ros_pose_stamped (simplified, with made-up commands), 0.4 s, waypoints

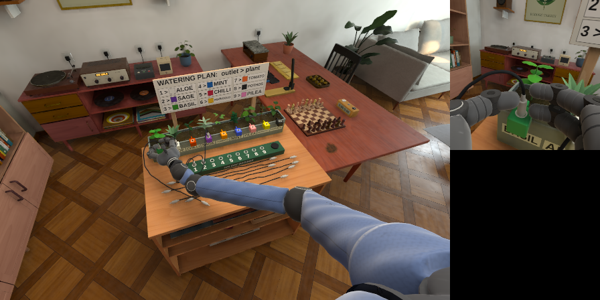R 938 224 160, 88 46 -14, 47 -88 7, 12, tips 0 -19 159, 15 15 160, -15 16 159. Base. Camera 137 -14 920, 68 -10 -73, -14 -99 0
pose: {position: {x: 0.9380, y: 0.2236, z: 0.1599}, orientation: {x: -0.728, y: -0.204, z: -0.641, w: 0.133}}
gripper: {position: 0.0116}
thumb: {thumb_x: 0.0000, thumb_y: -0.0187, thumb_z: 0.1591}
index: {index_x: 0.0152, index_y: 0.0148, index_z: 0.1598}
middle: {middle_x: -0.0152, middle_y: 0.0160, middle_z: 0.1595}
base: {forward: 0.0000, left: 0.0000, turn_left: 0.000}

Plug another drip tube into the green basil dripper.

pose: {position: {x: 0.8781, y: 0.1930, z: 0.1720}, orientation: {x: -0.740, y: -0.267, z: -0.612, w: 0.079}}
gripper: {position: 0.0234}
thumb: {thumb_x: 0.0000, thumb_y: -0.0231, thumb_z: 0.1587}
index: {index_x: 0.0152, index_y: 0.0226, index_z: 0.1603}
middle: {middle_x: -0.0152, middle_y: 0.0230, middle_z: 0.1600}
